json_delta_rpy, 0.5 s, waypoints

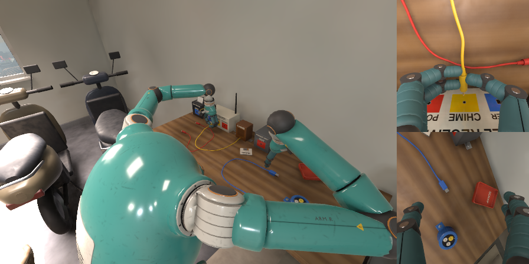R 469 -173 149, 51 9 -86, 81 -39 44, 126, tips 0 -75 146, 12 74 147, -12 74 147. L 531 327 35, 1 0 -100, 7 100 0, 4, tips 0 12 128, 12 -9 130, -12 -10 130. Base. Camera -81 -408 622, 48 69 -55, 78 -61 -8

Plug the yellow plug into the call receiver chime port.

{"right": {"position": {"x": -0.4, "y": -0.2, "z": -0.9}}, "left": {"position": {"x": 4.4, "y": -0.9, "z": -2.0}, "rotation": {"roll": 0.0, "pitch": -0.2, "yaw": 0.0}, "grip": 0.00, "thumb": {"thumb_x": 0.0, "thumb_y": -13.1, "thumb_z": -8.4}, "index": {"index_x": 0.0, "index_y": 10.5, "index_z": -6.4}, "middle": {"middle_x": 0.0, "middle_y": 12.4, "middle_z": -6.8}}, "base": {"forward": -0.7, "left": 0.1, "turn_left": 0.0}}
